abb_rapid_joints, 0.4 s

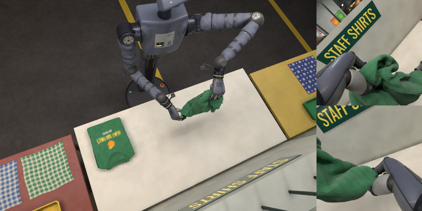R joints 6 0 -29 92 -163 27 -125, 542 84 253, 23 86 -46, 97 -22 7, 0, tips 16 36 125, 22 49 125, 6 50 127, -12 47 122, -28 49 109. L joints -45 124 42 128 49 -42 78, 528 197 492, 25 -6 -97, -94 25 -25, 13, tips 16 -24 125, 23 -53 126, 7 -51 127, -13 -49 123, -28 -49 110. Torso joints 931. Base. Camera 865 -364 1584, -31 19 -93, 27 96 11
T_ROB_R: MoveAbsJ [6.2,0.4,-29.0,91.8,-162.9,27.0,-125.0], vmax, fine, tool0;
T_ROB_R: g_MoveTo 0.0;
T_ROB_R: Set_thumb [15.8,36.0,125.4];
T_ROB_R: Set_index [21.8,49.4,125.3];
T_ROB_R: Set_middle [6.5,50.2,126.7];
T_ROB_R: Set_ring [-12.3,47.1,121.8];
T_ROB_R: Set_little [-27.5,49.0,109.0];
T_ROB_L: MoveAbsJ [-45.3,123.8,42.1,128.1,48.8,-42.4,77.9], vmax, fine, tool0;
T_ROB_L: g_MoveTo 13.0;
T_ROB_L: Set_thumb [15.8,-23.9,125.1];
T_ROB_L: Set_index [22.7,-52.8,126.5];
T_ROB_L: Set_middle [6.6,-50.9,127.4];
T_ROB_L: Set_ring [-12.8,-48.5,122.7];
T_ROB_L: Set_little [-27.7,-49.1,109.7];
Set_torso [931.5];
Set_base [0.0,0.0,0.0];

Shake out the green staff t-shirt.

T_ROB_R: MoveAbsJ [15.2,6.8,-29.8,100.1,-163.0,46.5,-122.7], vmax, fine, tool0;
T_ROB_R: Set_thumb [20.1,75.1,105.6];
T_ROB_R: Set_index [18.2,28.6,114.5];
T_ROB_R: Set_middle [4.8,36.9,119.3];
T_ROB_L: MoveAbsJ [-46.0,121.5,40.5,126.6,47.1,-40.0,75.9], vmax, fine, tool0;
T_ROB_L: g_MoveTo 0.0;
T_ROB_L: Set_thumb [19.4,-66.8,107.9];
T_ROB_L: Set_index [18.2,-29.3,115.4];
T_ROB_L: Set_middle [5.6,-37.5,120.2];
T_ROB_L: Set_ring [-11.4,-42.4,119.7];
T_ROB_L: Set_little [-27.7,-48.9,109.6];
Set_base [0.1,0.0,0.0];
